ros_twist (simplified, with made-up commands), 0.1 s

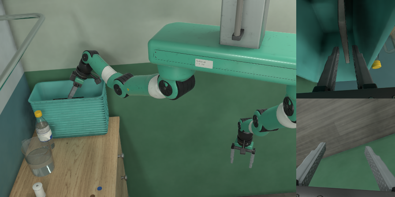R 336 -13 672, 0 0 -100, 0 100 0, 80. L 125 792 1023, -25 49 -84, -89 -45 0, 26. Base. Camera -865 -127 1858, 74 37 -56, 41 -91 -6

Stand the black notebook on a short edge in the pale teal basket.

right_twist: {linear: {x: 0.000, y: 0.000, z: 0.000}, angular: {x: 0.00, y: 0.00, z: 0.00}}
right_gripper: {position: 0.080}
left_twist: {linear: {x: 0.026, y: -0.060, z: 0.220}, angular: {x: 0.00, y: 0.00, z: 0.00}}
left_gripper: {position: 0.026}
cmd_vel: {linear: {x: 0.000, y: 0.000}, angular: {z: 0.00}}
